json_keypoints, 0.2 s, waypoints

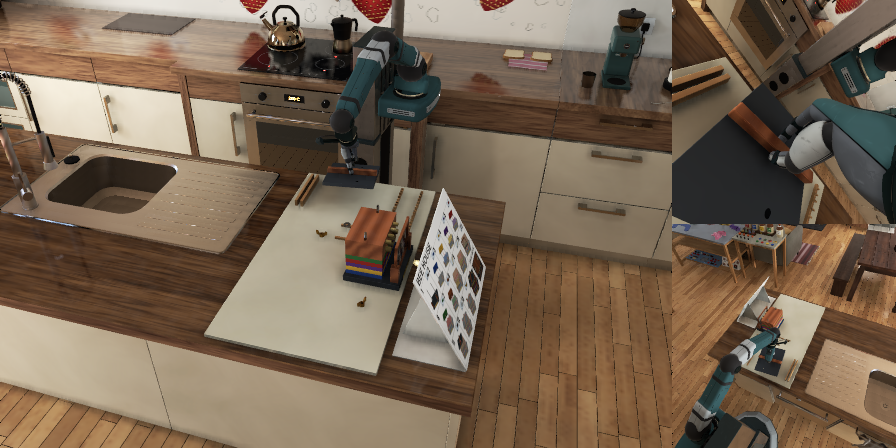R 23 -536 119, 18 -12 -98, -19 97 -16, 6, tips 15 32 124, 17 61 126, 6 45 63. Base. Camera 705 -2231 1227, -33 74 -59, 92 39 -2
{"arm": {"points": [0.9, -521.4, 235.9, 25.0, -548.5, 120.8, 20.2, -523.4, 116.7], "thumb": [15.2, 32.1, 124.0], "index": [16.6, 60.9, 125.6], "middle": [6.4, 45.0, 63.0]}, "base": [0.0, 0.0, 0.000]}

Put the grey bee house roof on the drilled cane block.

{"arm": {"points": [5.0, -505.8, 259.8, 34.6, -541.7, 148.7, 29.2, -523.2, 143.1], "thumb": [17.9, 52.7, 116.2], "index": [19.3, 39.9, 117.4], "middle": [6.4, 45.1, 62.9]}}
